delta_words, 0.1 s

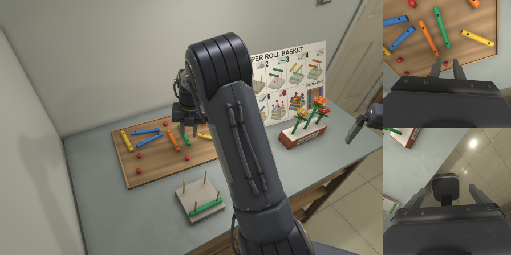R 524 508 439, 0 100 0, 96 0 -28, 110. L 12 637 581, 0 100 -1, 100 0 -3, 29. Base. Camera 1557, 3 72 69, 100 -4 0

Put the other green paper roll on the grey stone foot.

R right 0 L left 8 down 13 away 33 ccw 9 B500500500
